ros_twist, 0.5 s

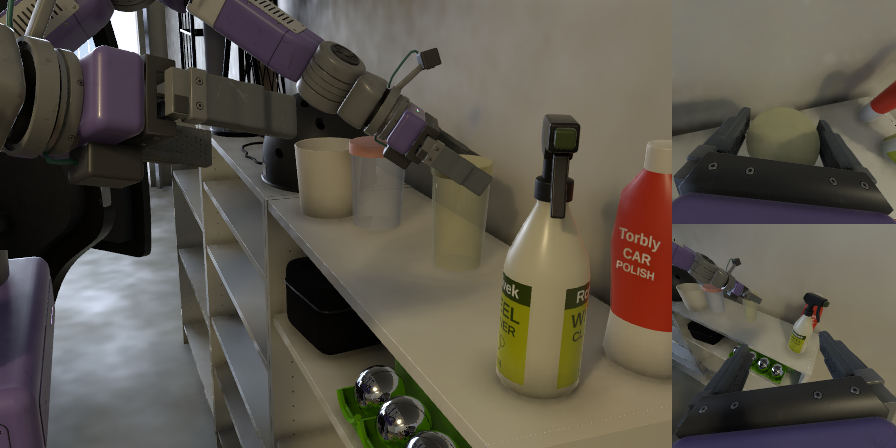R 317 -293 258, 90 35 -26, 42 -84 34, 94. L 689 17 127, 77 -34 -54, -41 -91 0, 90. Camera 220 -812 358, 30 90 -31, 95 -32 0

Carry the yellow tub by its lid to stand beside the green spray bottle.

right_twist: {linear: {x: 0.000, y: 0.000, z: 0.000}, angular: {x: 0.00, y: 0.00, z: 0.00}}
right_gripper: {position: 0.094}
left_twist: {linear: {x: 0.000, y: 0.000, z: 0.000}, angular: {x: 0.00, y: 0.00, z: 0.00}}
left_gripper: {position: 0.079}
